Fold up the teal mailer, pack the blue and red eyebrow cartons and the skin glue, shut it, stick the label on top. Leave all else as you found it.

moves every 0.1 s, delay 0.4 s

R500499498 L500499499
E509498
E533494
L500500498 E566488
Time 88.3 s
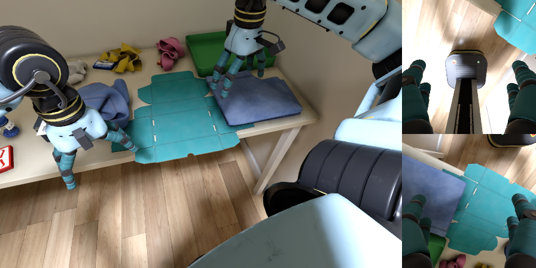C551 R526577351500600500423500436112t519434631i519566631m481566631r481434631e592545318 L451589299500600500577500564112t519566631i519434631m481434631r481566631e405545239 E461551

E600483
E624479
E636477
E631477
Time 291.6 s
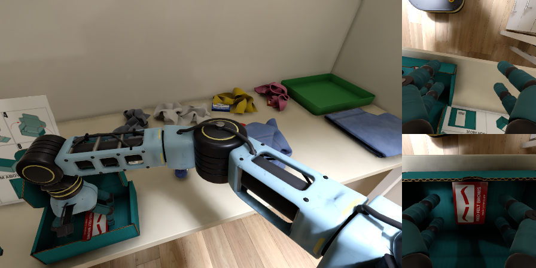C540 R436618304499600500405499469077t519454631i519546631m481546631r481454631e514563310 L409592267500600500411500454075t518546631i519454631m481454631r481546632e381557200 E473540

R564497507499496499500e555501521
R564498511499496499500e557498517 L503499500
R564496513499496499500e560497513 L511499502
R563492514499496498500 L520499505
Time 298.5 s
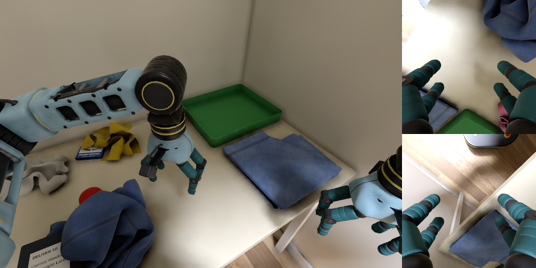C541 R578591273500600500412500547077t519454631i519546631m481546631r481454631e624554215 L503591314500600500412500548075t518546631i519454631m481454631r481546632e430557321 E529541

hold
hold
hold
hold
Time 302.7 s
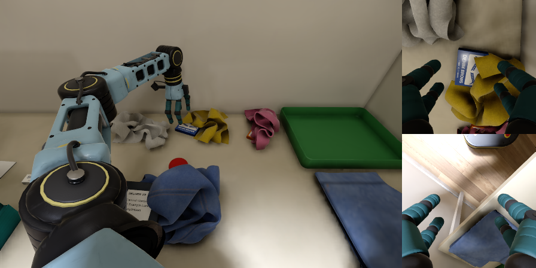C542 R591591243500600500435500576077t519454631i519546631m481546631r481454631e613554172 L482619404509600497528500596075t518546631i519454631m481454631r481546632e444561336 E550542

L502515498
L501510498
hold
hold
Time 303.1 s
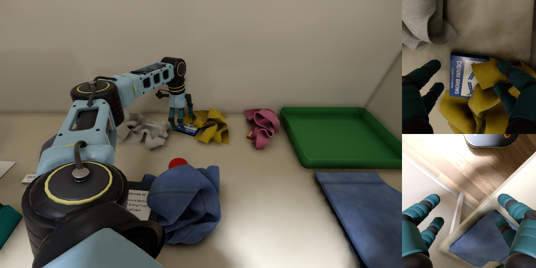C542 R591591243500600500435500576077t519454631i519546631m481546631r481454631e613554172 L484629404509600497530500595075t518546631i519454631m481454631r481546632e446564337 E550542

hold
L500500499t500487501i500511500m500511500r500489500
hold
Lt500490500i500511500m500511500r500489500
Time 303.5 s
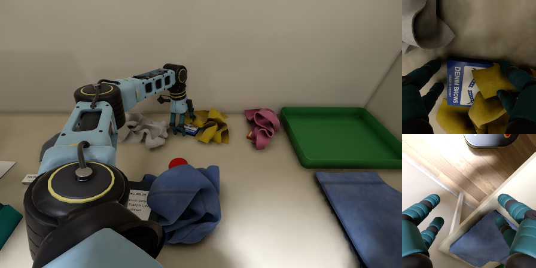C542 R591591243500600500435500576077t519454631i519546631m481546631r481454631e613554172 L484632404508600497530500595075t518546631i519454631m481454631r481546632e447565337 E550542

Li500504500m500505500r500496500
Lt500499499m500502499r500498499
Lt500495499i500509499m500509499r500491499
Lt500490498i500516497m500516497r500484497
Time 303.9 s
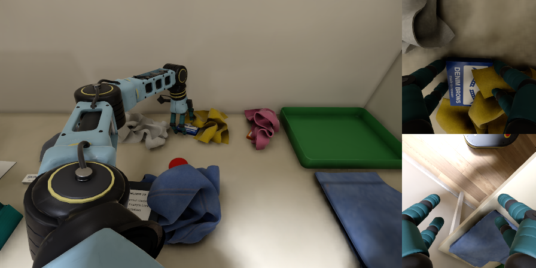C542 R591591243500600500435500576077t519454631i519546631m481546631r481454631e613554172 L484632404508600498530500595058t518536632i519462631m481463631r481537632e447565337 E550542

Lt500489498i500518497m500518497r500483497
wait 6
L496495500
L492489501
L489475499
L487463494
L487454482
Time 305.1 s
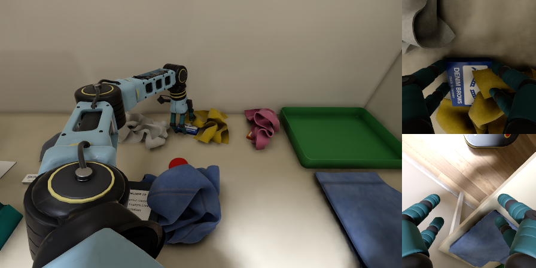C542 R591591243500600500435500576077t519454631i519546631m481546631r481454631e613554172 L484632404508600497530500595054t518534630i519464631m481465631r481535631e447565337 E550542

L487451470
L488451460
L489453455
L492455451499497500500
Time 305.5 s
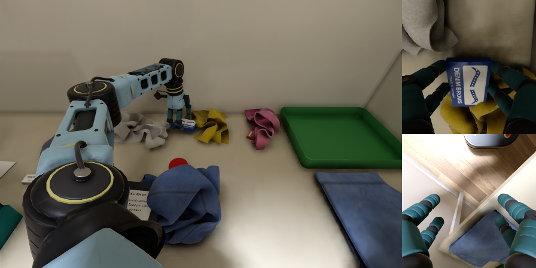C542 R591591243500600500435500576077t519454631i519546631m481546631r481454631e613554172 L481624403509600498530500595054t518534630i519464631m481465631r481535631e441561335 E550542

L495458449498493501500
L501462446498488501500e474493479
L506467443498485501500
L513472441498483501500
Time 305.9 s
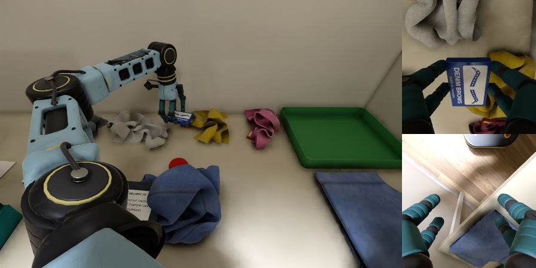C542 R591591243500600500435500576077t519454631i519546631m481546631r481454631e613554172 L477608391508600499530498595054t518534630i519464631m481465631r481535631e427555327 E550542

L519477441498482502500
L525481442498482502500
L530485443498482501500
L534489444498482501500
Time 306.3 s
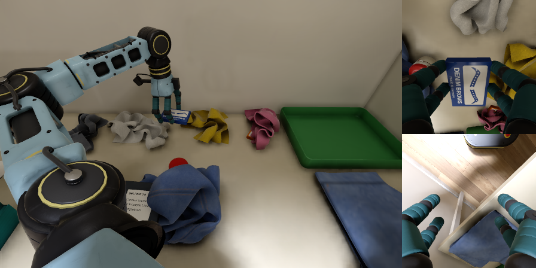C542 R591591243500600500435500576077t519454631i519546631m481546631r481454631e613554172 L478595373508600500516499599054t518534630i519464631m481465631r481535631e419552320 E550542

L538492446498482501500
L542496449498483501500
L546499452498483501500
L548501454498482501500
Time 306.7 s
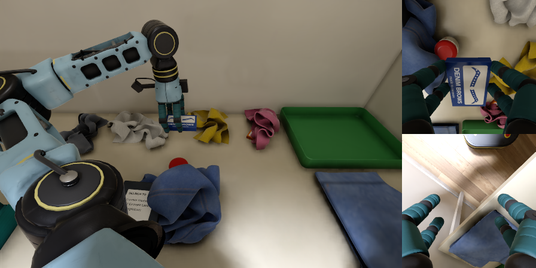C542 R591591243500600500435500576077t519454631i519546631m481546631r481454631e613554172 L486589355506600501495499600054t518534630i519464631m481465631r481535631e418552319 E550542

L549503455498482501500
Re499500500 L550503456498482501500e555508532
L550504456499482501500
L550503456499482501500
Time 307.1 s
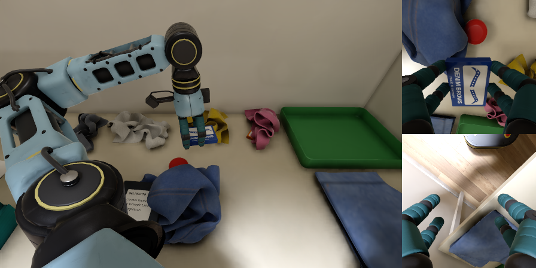C542 R591591243500600500435500576077t519454631i519546631m481546631r481454631e613554172 L500588338504600501475500597054t518534630i519464631m481465631r481535631e428554328 E550542

L550504456499482501500
L550503456499482500500
L548503458499483500500e567498507
L534502469499488500500e548495502
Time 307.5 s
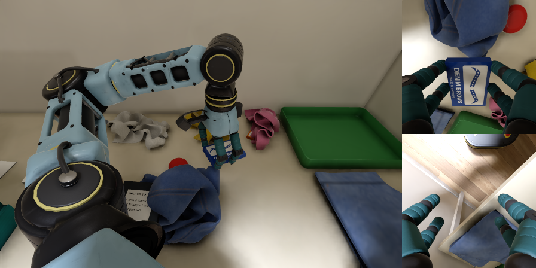C542 R591591243500600500435500576077t519454631i519546631m481546631r481454631e613554172 L517590324501600501455500589054t518534630i519464631m481465631r481535631e447557338 E550542

hold
L505500493
hold
hold
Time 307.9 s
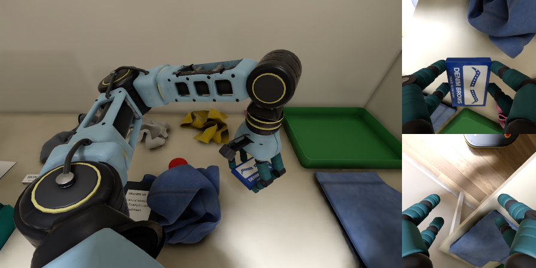C542 R591591243500600500435500576077t519454631i519546631m481546631r481454631e613554172 L533591310500600500438499578054t518534630i519464631m481465631r481535631e469557341 E550542

hold
B499500503
B495501511
B488501522
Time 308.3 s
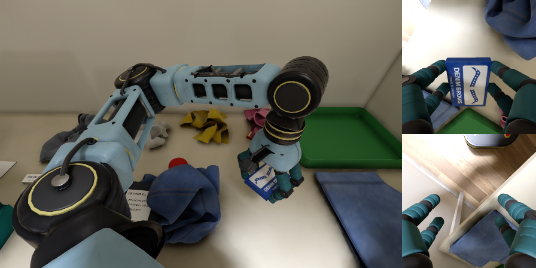C542 R591591243500600500435500576077t519454631i519546631m481546631r481454631e613554172 L536591308500600500435500576054t518534630i519464631m481465631r481535631e471556341 E550542

B482501534
B476501545
B471502554
B467502563
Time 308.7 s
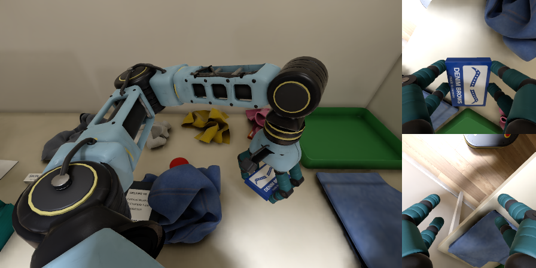C542 R590592243499600500435500576077t519454631i519546631m481546631r481454631e611554173 L536591307500600500435500576054t518534630i519464631m481465631r481535631e467556340 E550542

B464502570
B461502575
B459502578
B458501580
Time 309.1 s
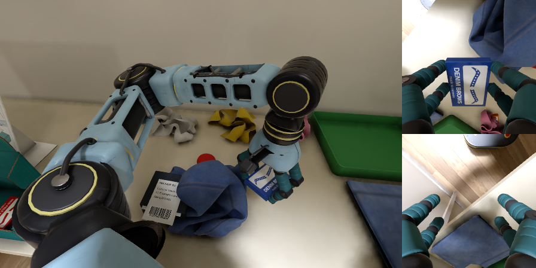C542 R590591243500600500435500576077t519454631i519546631m481546631r481454631e612554174 L536591307500600500435500576054t518534630i519464631m481465631r481535631e465556339 E550542

B458501580
B459501577
B462502573
B465502567
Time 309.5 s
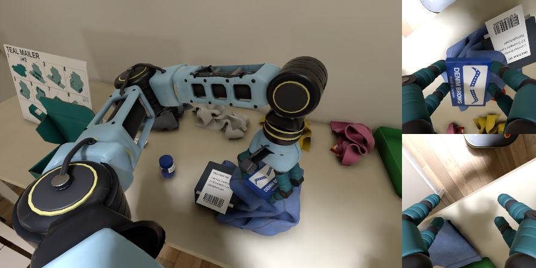C542 R591591243500600500435500576077t519454631i519546631m481546631r481454631e612554174 L536591307500600500435500576054t518534630i519464631m481465631r481535631e465556339 E550542

B469502560
B473501551
B479501541
B485501529
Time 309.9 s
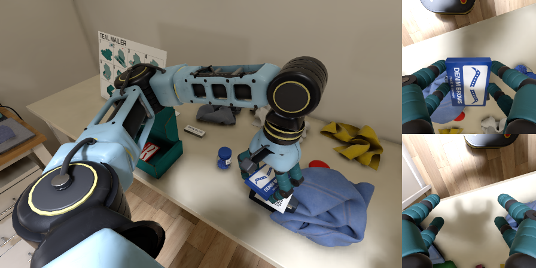C542 R591591243500600500435500576077t519454631i519546631m481546631r481454631e613554174 L536591308500600500435500576054t518534630i519464631m481465631r481535631e467557340 E550542

B491501517
B497502508
B504508510
B511519521
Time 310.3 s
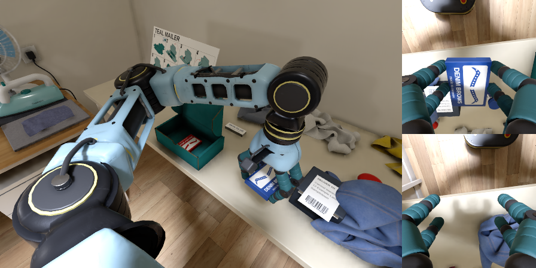C542 R591591243500600500435500576077t519454631i519546631m481546631r481454631e613554173 L536591308500600500435500576054t518534630i519464631m481465631r481535631e470557341 E550542

B516532534
B520543545
B524551554
B526555559
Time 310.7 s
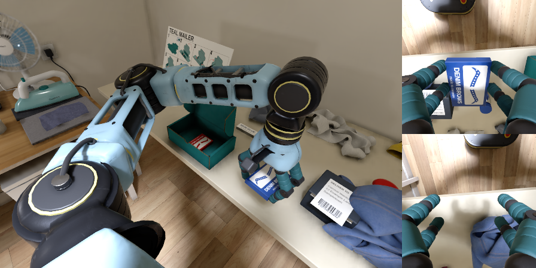C541 R591592244500600501435499576077t519454631i519546631m481546631r481454631e612554177 L536591308500600500435500576054t518534630i519464631m481465631r481535631e469557344 E550542

B527557561
B526556560
B524552556
B521545549
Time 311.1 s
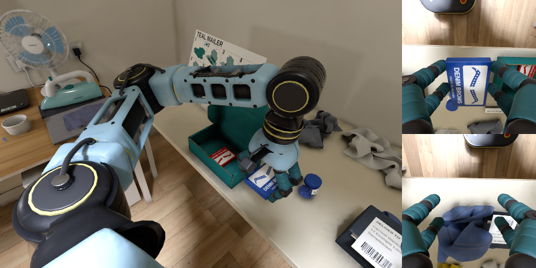C542 R591591244500600500435500576077t519454631i519546631m481546631r481454631e613554178 L536591308500600500435500576054t518534630i519464631m481465631r481535631e467557344 E550542

B517536538
L501499496501500500500 B512524526
B506511512
hold
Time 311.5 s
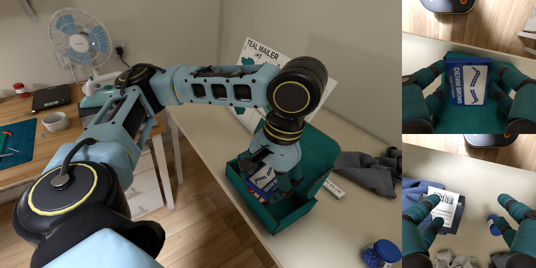C542 R590591243500600500435500576077t519454631i519546631m481546631r481454631e613554175 L536591307500600499435501576054t518534630i519464631m481465631r481535631e468556342 E550542

L501498496
hold
hold
hold
